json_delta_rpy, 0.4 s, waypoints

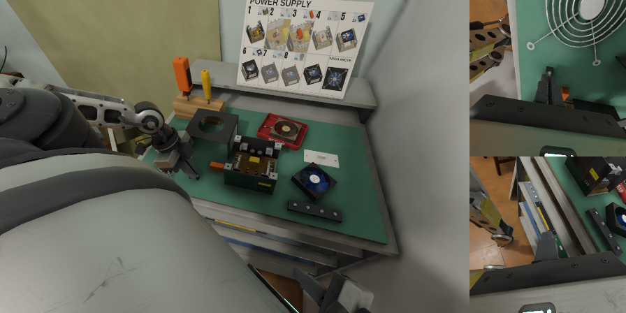R 232 -13 29, 17 76 -63, 86 20 47, 0. L 234 363 40, 17 -30 -94, 87 50 0, 5. Base. Head 44 51. Camera 95 53 506, 45 44 -78, 69 -72 0

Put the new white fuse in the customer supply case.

{"right": {"position": {"x": -0.1, "y": 0.0, "z": 0.0}}, "left": {"position": {"x": 23.6, "y": -21.5, "z": 54.9}, "grip": 0.00}, "base": {"forward": -0.1, "left": 0.1, "turn_left": 0.0}, "head": {"pan": -0.1, "tilt": -0.1}}
